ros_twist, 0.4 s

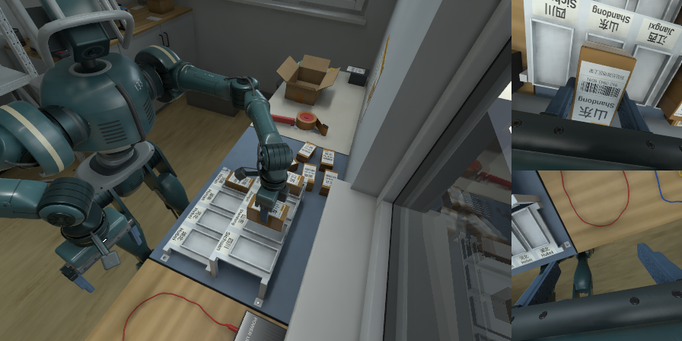R 377 -298 1070, 0 0 -100, 0 -100 0, 110. L 574 40 1003, 0 0 -100, -12 99 0, 55. Base. Camera 737 -373 1617, -32 62 -72, 86 50 5

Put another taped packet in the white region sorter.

right_twist: {linear: {x: 0.000, y: 0.000, z: 0.000}, angular: {x: 0.00, y: 0.00, z: 0.00}}
right_gripper: {position: 0.110}
left_twist: {linear: {x: 0.001, y: 0.001, z: -0.005}, angular: {x: 0.00, y: 0.01, z: -0.01}}
left_gripper: {position: 0.051}
cmd_vel: {linear: {x: 0.000, y: 0.000}, angular: {z: 0.000}}
